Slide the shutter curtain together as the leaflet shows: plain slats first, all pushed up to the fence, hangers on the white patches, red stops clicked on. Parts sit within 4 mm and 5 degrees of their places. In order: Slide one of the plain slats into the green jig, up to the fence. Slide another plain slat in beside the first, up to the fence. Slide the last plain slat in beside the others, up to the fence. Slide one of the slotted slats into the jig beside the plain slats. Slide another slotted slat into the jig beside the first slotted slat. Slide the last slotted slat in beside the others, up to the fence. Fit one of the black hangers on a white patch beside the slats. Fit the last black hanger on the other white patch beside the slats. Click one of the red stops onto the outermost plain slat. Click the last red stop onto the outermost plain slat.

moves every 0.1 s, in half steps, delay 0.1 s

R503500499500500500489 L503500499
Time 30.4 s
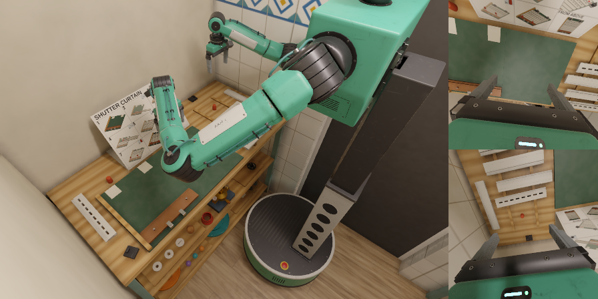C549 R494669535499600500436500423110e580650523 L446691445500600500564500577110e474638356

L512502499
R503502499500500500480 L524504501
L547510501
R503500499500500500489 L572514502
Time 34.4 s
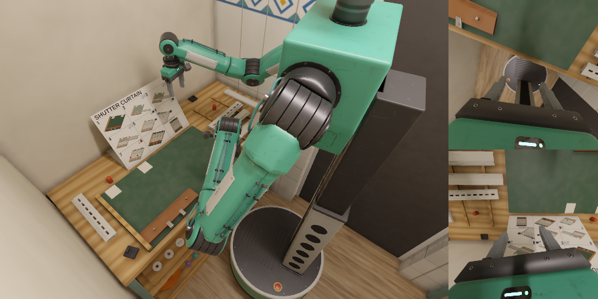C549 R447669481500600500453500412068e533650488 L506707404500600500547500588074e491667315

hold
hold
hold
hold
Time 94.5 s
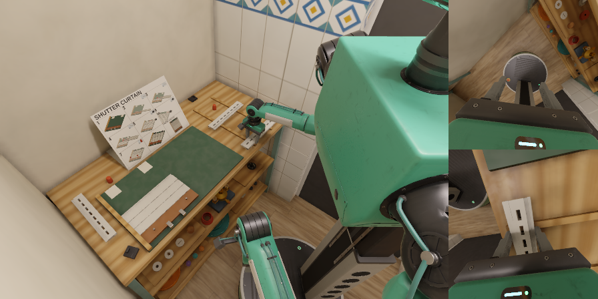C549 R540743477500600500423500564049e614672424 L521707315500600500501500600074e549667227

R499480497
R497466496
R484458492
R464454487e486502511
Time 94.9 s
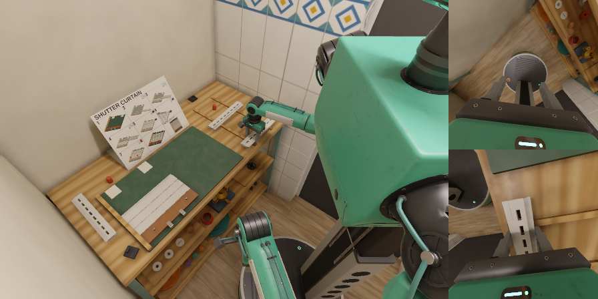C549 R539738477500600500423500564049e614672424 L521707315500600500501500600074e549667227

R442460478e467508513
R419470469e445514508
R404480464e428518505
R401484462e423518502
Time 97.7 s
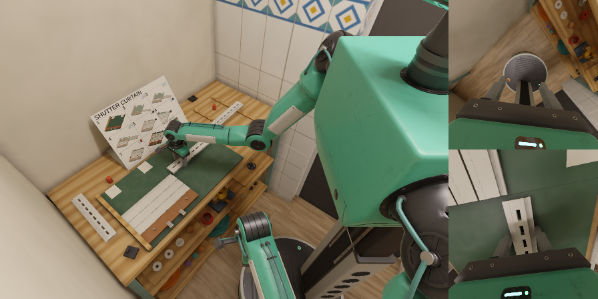C549 R448743439500600500423500564049e537671415 L521707315500600500501500600074e549667227

R499506497
R498506495
R496506494
R497506492
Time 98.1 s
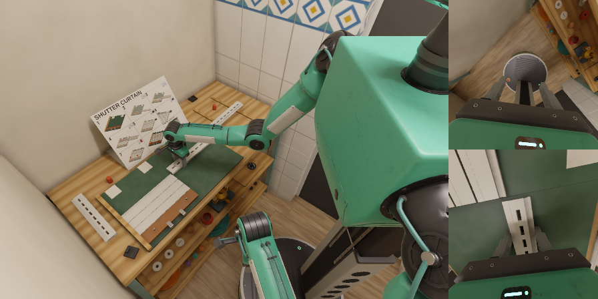C549 R448743438500600500423500564049e536670415 L521707315500600500501500600074e549667227

R495504491
R495504488
R495504488
R493504488
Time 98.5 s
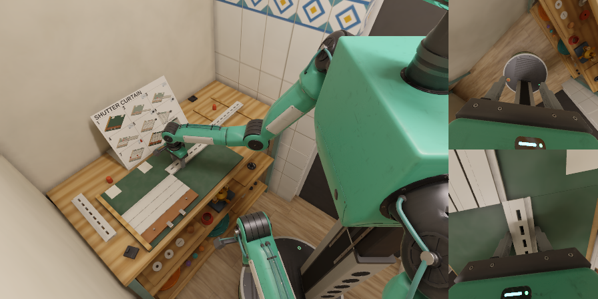C549 R446743437500600500423500564049e534670414 L521707315500600500501500600074e549667227

R495504488
hold
hold
hold
R500504496
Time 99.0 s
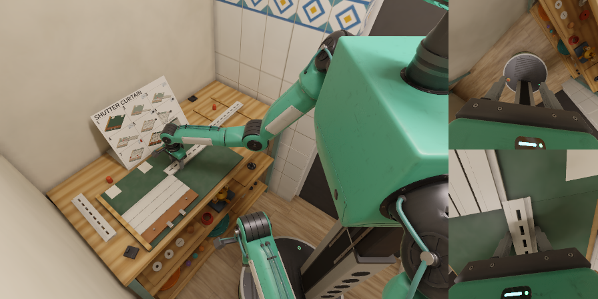C549 R445743435500600500423500564049e533669413 L521707315500600500501500600074e549667227

R495504488
R488504479
R482504473
R480504472
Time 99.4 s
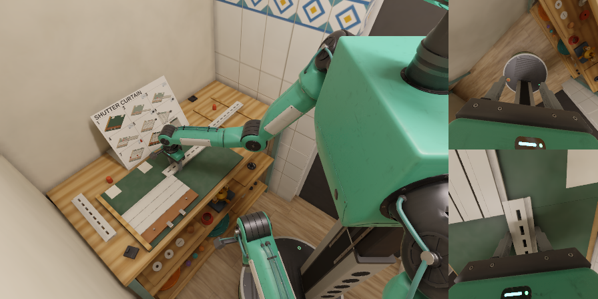C549 R443743433500600500423500564049e532669412 L521707315500600500501500600074e549667227

R480504472
R487504478
R492504485500500500515
R497504492
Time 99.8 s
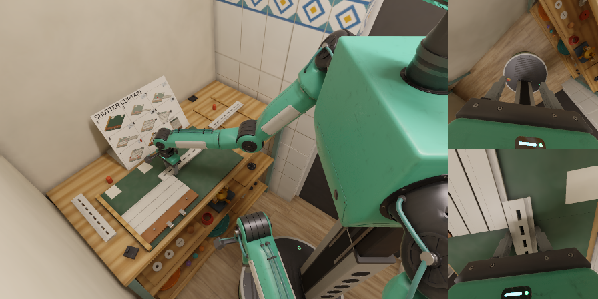C549 R439743427500600500423500564052e528667409 L521707315500600500501500600074e549667227

hold
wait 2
R504500502
R508494506
R519484521
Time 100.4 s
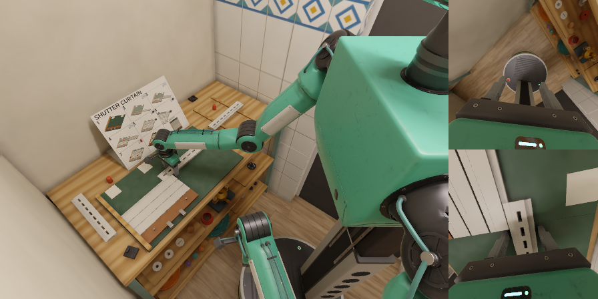C549 R438743427500600500423500564064e527667409 L521707315500600500501500600074e549667227

R531480533500500500492
R544482551
R558488567500498500481
R567494580
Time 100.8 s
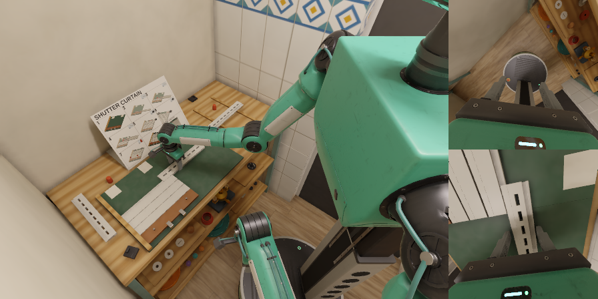C549 R445739434500600500423500564056e534670412 L521707315500600500501500600074e549667227

R572500585500500500477
R575502588
R575502588500500500491e556506550
R573502587
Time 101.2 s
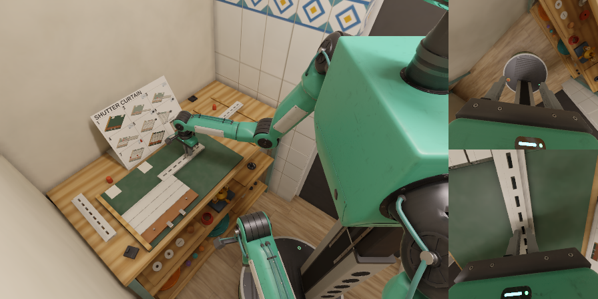C549 R460739453500600500423500563014e547674421 L521707315500600500501500600074e549667227

R570502584
R562504573
R553510560
R533516537
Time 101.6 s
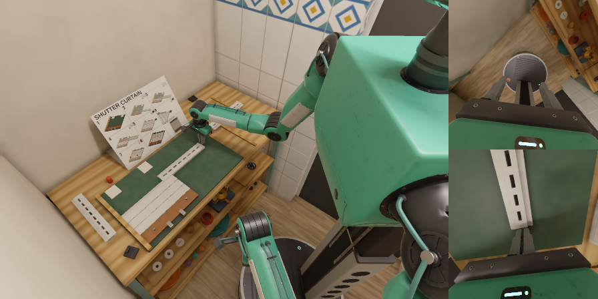C549 R475739471500600500423500563004e558674431 L521707315500600500501500600074e549667227

R515516514
R497516492
R481512475
R469506460
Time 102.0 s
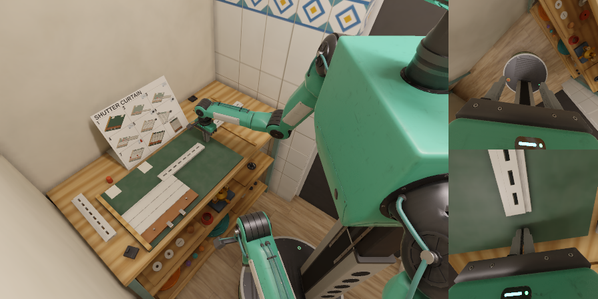C549 R478742476500600500423500563004e560674432 L521707315500600500501500600074e549667227

R459502448
R450500435
R442500424
R435500419
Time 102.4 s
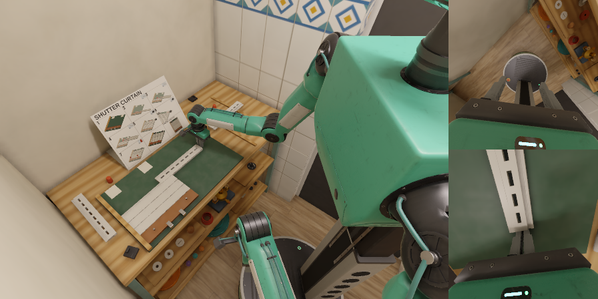C549 R469743465500600500423500563004e553674427 L521707315500600500501500600074e549667227

R431500414
R428500411e440488464
R428500411
R437500420
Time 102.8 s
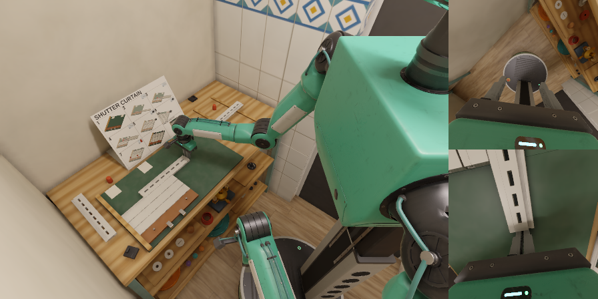C549 R454743446500600500423500563004e541672418 L521707315500600500501500600074e549667227

R443500427
R453500441
R465500458
R478500471
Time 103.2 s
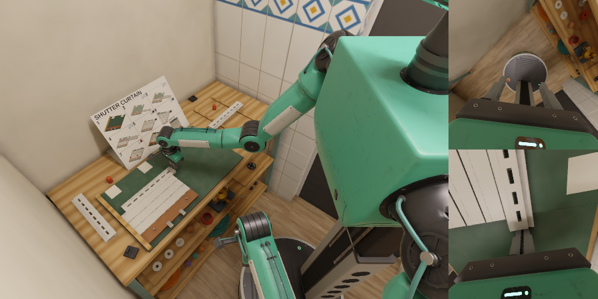C549 R441743430500600500423500563004e529668410 L521707315500600500501500600074e549667227

R488500483
R495502491
R496500494
hold
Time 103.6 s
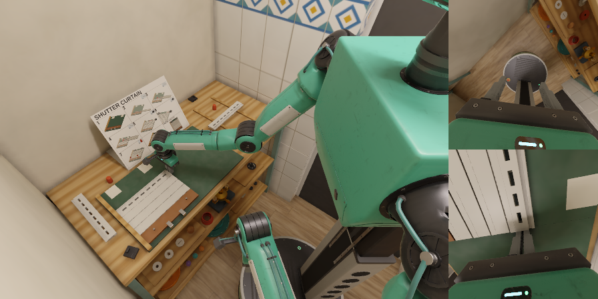C549 R437743425500600500423500563004e526666408 L521707315500600500501500600074e549667227

hold
R502498501
R506496505
R513486513
R521474521
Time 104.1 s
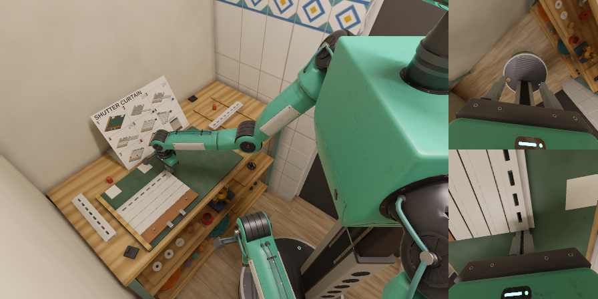C549 R437743425500600500423500563004e526666408 L521707315500600500501500600074e549667227

R529462532500492500500
R537456543500480500500
R545462558498466499500
R552470570498450499500
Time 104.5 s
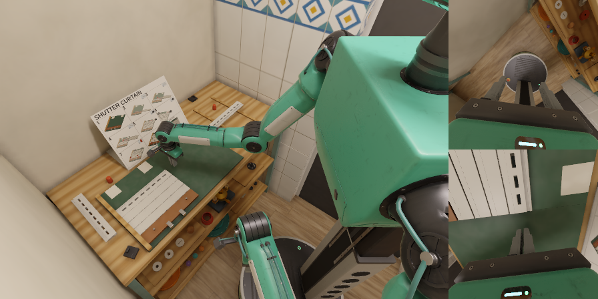C549 R443735432500600500418500558004e534670412 L521707315500600500501500600074e549667227

R558478582500436500500e553504578
R561484588500428500500e558496589
R563486589498426499500
R563486589498426499508
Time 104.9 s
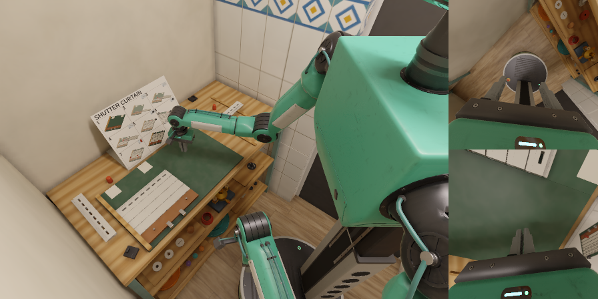C549 R455729450500600500401500515004e546671428 L521707315500600500501500600074e549667227

R562488591500424500500
R561492588500426500523
R563496589498426499500
R562498591498424499517
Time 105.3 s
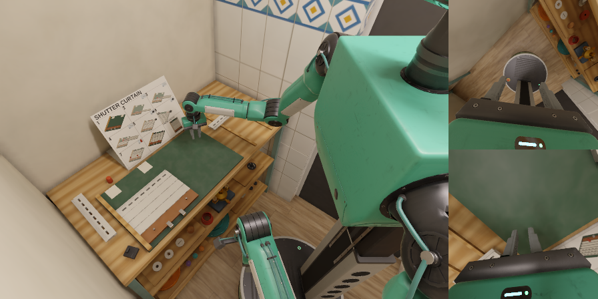C549 R468727470500600500409500459028e558667446 L521707315500600500501500600074e549667227

R563498589500426500500
R564500587500426500515
R563500589500426500500
R562502591500426500507
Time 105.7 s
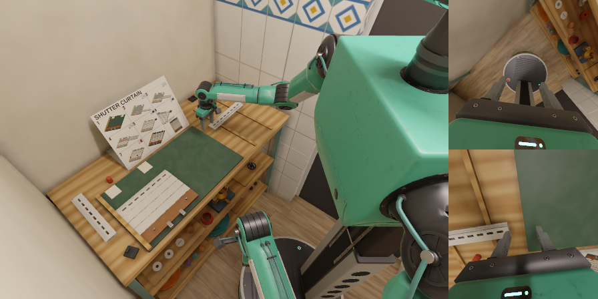C549 R482726490500600500446500416060e569658462 L521707315500600500501500600074e549667227

R563506589498424499500
R563508589498424499500
R561510588499426502500
R562512587499426502500
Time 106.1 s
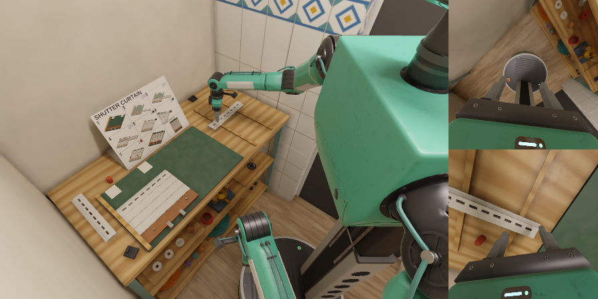C549 R495727510501600500500500400067e576647472 L521707315500600500501500600074e549667227

R564514587500424500500
R560514586502426501500
R556512581502432501500
R548510566500442500500
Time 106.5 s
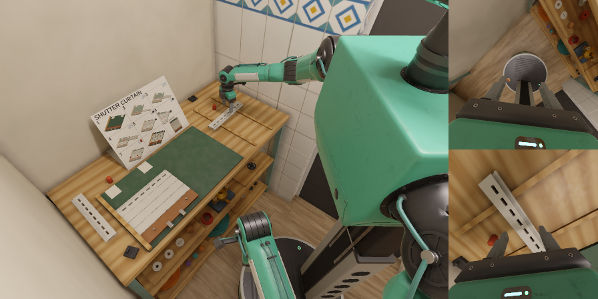C549 R509730530500600500554500416067e577641478 L521707315500600500501500600074e549667227

R533508546500458500500
R522506529500474500500
R512502512502488501500
hold
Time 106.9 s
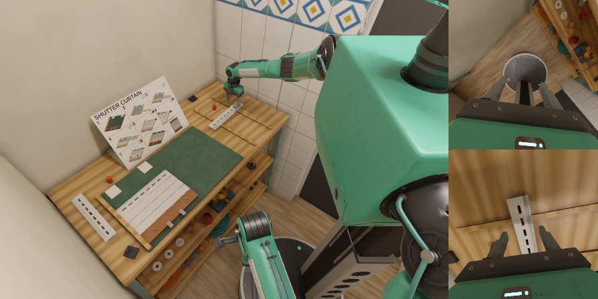C549 R516732541500600499578499438067e573638479 L521707315500600500501500600074e549667227

hold
hold
hold
hold
hold
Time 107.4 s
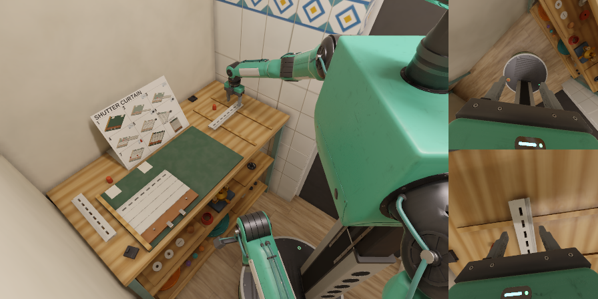C549 R517732542500600500579500439067e574638479 L521707315500600500501500600074e549667227

R501500498
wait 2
R502500496
hold
R501502498
R501508498
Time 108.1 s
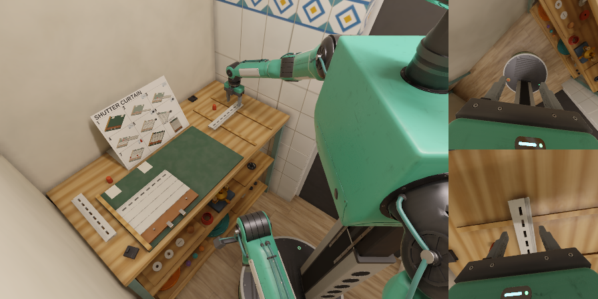C549 R516732542500600500579500439067e574638479 L521707315500600500501500600074e549667227

R502516496
R500526496500498500500
R500530496
R500532496
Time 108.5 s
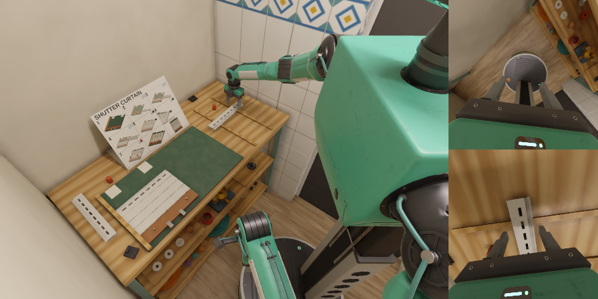C549 R516736541500600500579500439067e571640478 L521707315500600500501500600074e549667227

R502530496
R502522496
R501514498500500500500
R501508498
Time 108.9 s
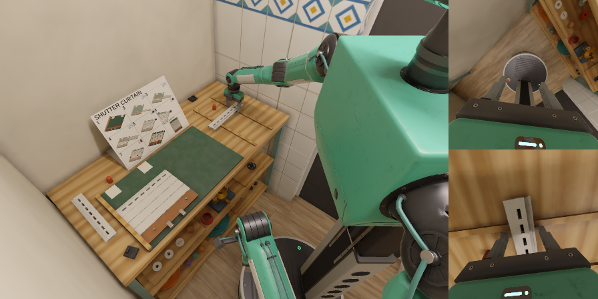C549 R516742541500600500579500439067e565642475 L521707315500600500501500600074e549667227

R501504498
hold
hold
hold
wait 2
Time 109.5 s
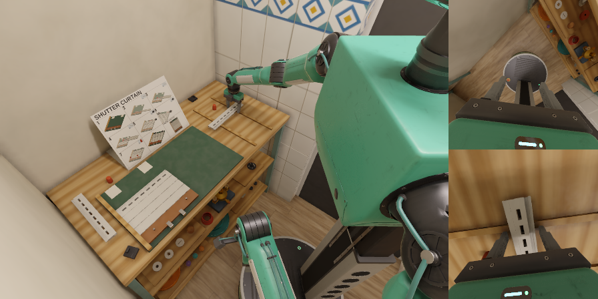C549 R516743541500600500579500439067e563643475 L521707315500600500501500600074e549667227

R503498499
hold
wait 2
R503500499500500500460
R503500499500500500460
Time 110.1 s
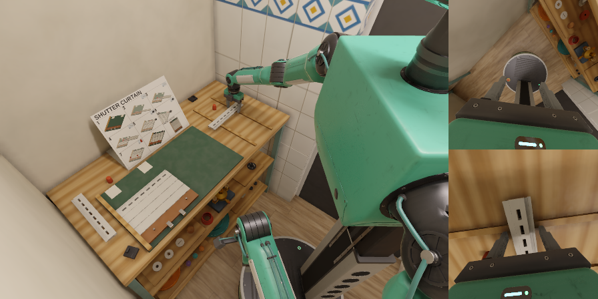C549 R516743541500600500579500439067e563642475 L521707315500600500501500600074e549667227

R501500498500500500460
R501500498500500500490
R503496499500500500490
R503490499500500500490
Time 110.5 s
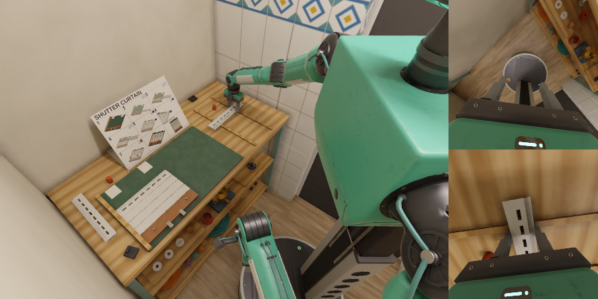C549 R516743541500600500579499439049e563642475 L521707315500600500501500600074e549667227

R503478499500502500500
R501462498502506501500
R501452494502518501500
R501448489499532502500
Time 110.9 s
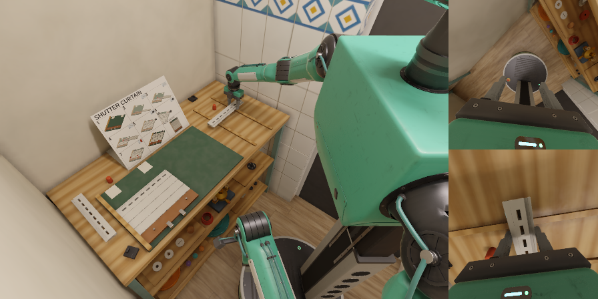C549 R516737541500600501577500436049e569641477 L521707315500600500501500600074e549667227

R496452480499548502500
R488462470500564500500
R476478454498572499500
R462488441500576500500
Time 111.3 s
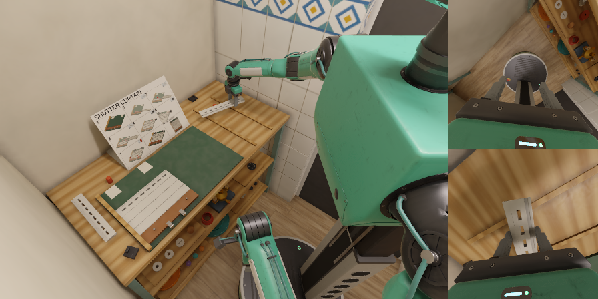C549 R514727536500600501545500411049e580638480 L521707315500600500501500600074e549667227

R451494431500578500500
R444498423500578500500
R438502418500578500500
R438502418500576500500
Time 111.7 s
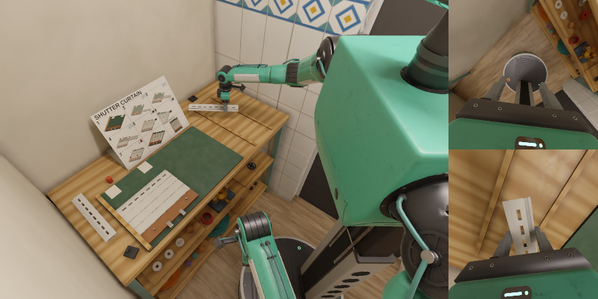C549 R503726520501600500487500401049e580643476 L521707315500600500501500600074e549667227

R437500420500576500500
R437500420501576503500
R438502418501576503500
R436504417500576500500
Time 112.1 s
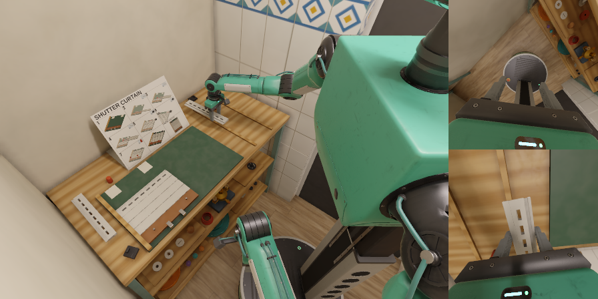C549 R488726502500600500435500424049e573652468 L521707315500600500501500600074e549667227

R433506415500576500500
R430510412502576501500
R430512412502574501500
R428512411500572500500
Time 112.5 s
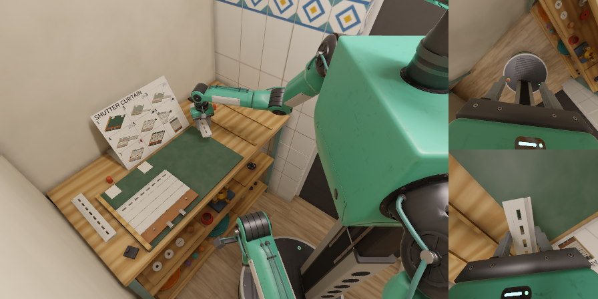C549 R473728484500600500404500473049e562662455 L521707315500600500501500600074e549667227

R426512410500574500500
R426512410502574501500
R430514412502570501500
R433516415502566501500
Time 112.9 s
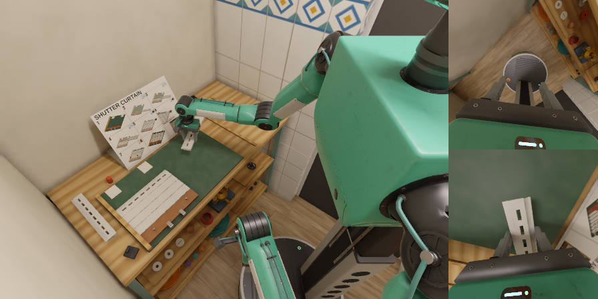C549 R457731464500600500404500528049e547667438 L521707315500600500501500600074e549667227

R439520425502556501500
R448528434502542501500
R465532454500524500500
R477530471499510502500
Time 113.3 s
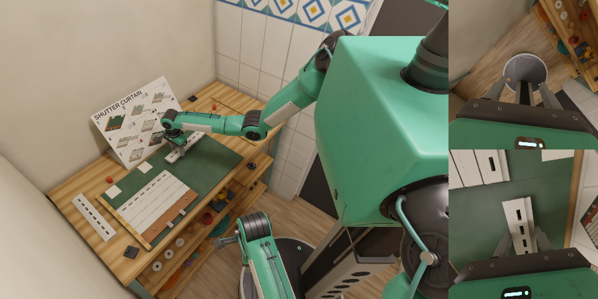C549 R444736448500600500421500561049e533667424 L521707315500600500501500600074e549667227

R488524483499504502500
R497516492
R499506497
hold
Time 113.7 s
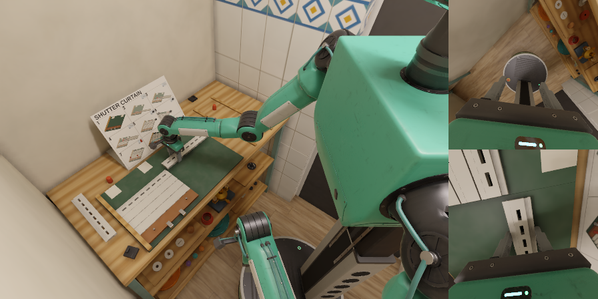C549 R441741445500600500423500564049e529665421 L521707315500600500501500600074e549667227

hold
hold
R502504501
R501512503
R498514504
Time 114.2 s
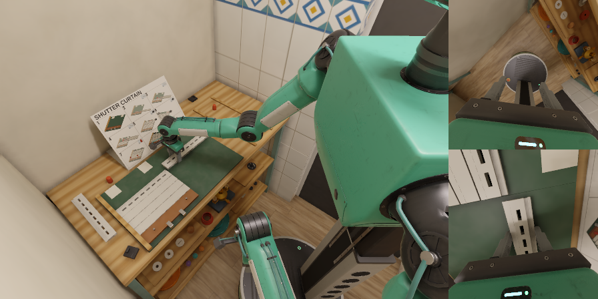C549 R441742445500600500423500564049e528665421 L521707315500600500501500600074e549667227

R499510502
R499506497
R498506495
R497506492
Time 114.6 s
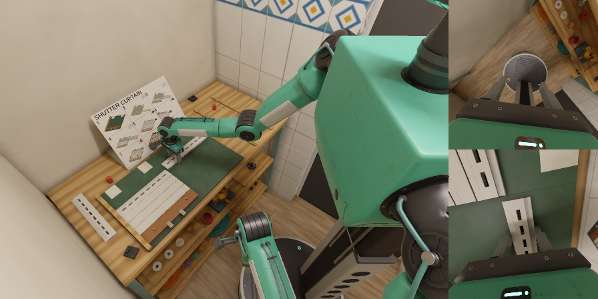C549 R440743445500600500423500564049e527664421 L521707315500600500501500600074e549667227

R496504489
R496504489
R495504488
R494504486
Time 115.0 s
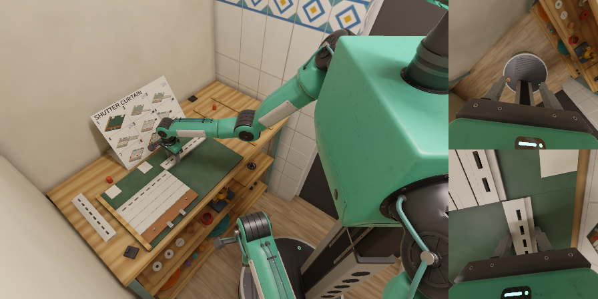C549 R439743444500600500423500564049e526663420 L521707315500600500501500600074e549667227

R494504486
R496504489
hold
hold
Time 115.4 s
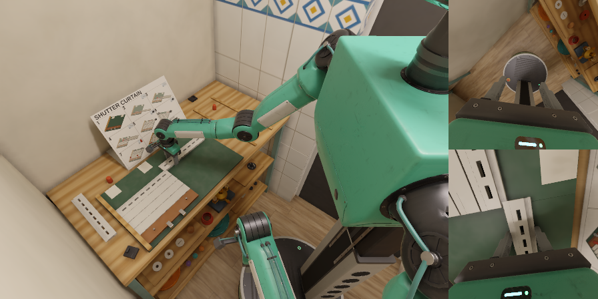C549 R437743442500600500423500564049e524662419 L521707315500600500501500600074e549667227

hold
R499504493
R495504488
R488504479
R483504471
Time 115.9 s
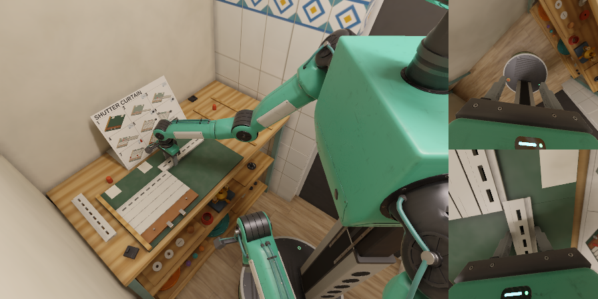C549 R436743440500600500423500564049e523662418 L521707315500600500501500600074e549667227

R479504470
R480504472
R487504478
R494504486500500500515
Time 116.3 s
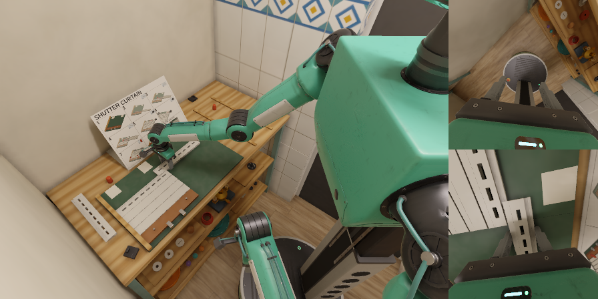C549 R432743434500600500423500564049e518659415 L521707315500600500501500600074e549667227

R497504492
hold
hold
R503500499
R505496503
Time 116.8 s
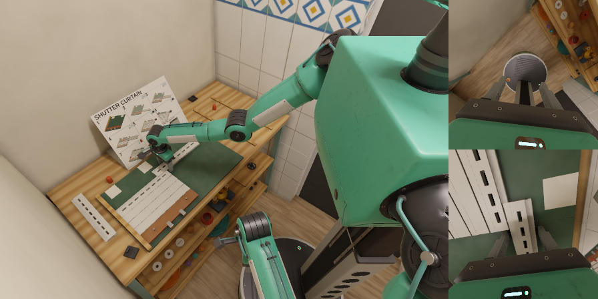C549 R431743433500600500423500564064e517658414 L521707315500600500501500600074e549667227

R509490509
R519484521
R531482533500500500492
R544484551
